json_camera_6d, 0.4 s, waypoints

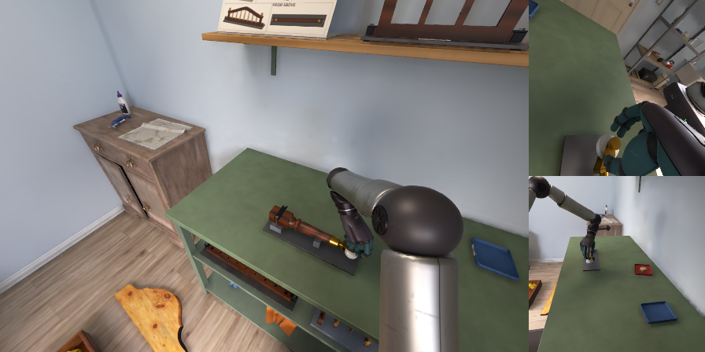R 297 232 690, 0 78 63, 47 55 -69, 34, tips 14 23 124, 24 73 125, 7 72 125, -10 41 63, -21 40 57. Base. Camera 704, 0 -78 -63
{"arm": {"position": [0.297, 0.232, 0.690], "rotation": [0.885, -0.294, 0.361, 0.466, 0.554, -0.690], "gripper": 0.034, "thumb": [0.014, 0.023, 0.124], "index": [0.024, 0.073, 0.125], "middle": [0.007, 0.072, 0.125], "ring": [-0.010, 0.041, 0.063], "little": [-0.021, 0.040, 0.057]}, "base": [0.000, 0.000, 0.000]}

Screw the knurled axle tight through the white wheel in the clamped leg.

{"arm": {"position": [0.297, 0.206, 0.669], "rotation": [0.850, -0.332, 0.409, 0.526, 0.530, -0.665], "gripper": 0.096, "thumb": [0.015, -0.010, 0.124], "index": [0.024, 0.103, 0.125], "middle": [0.007, 0.106, 0.125], "ring": [-0.010, 0.041, 0.066], "little": [-0.021, 0.039, 0.060]}, "base": [0.000, 0.000, -0.001]}
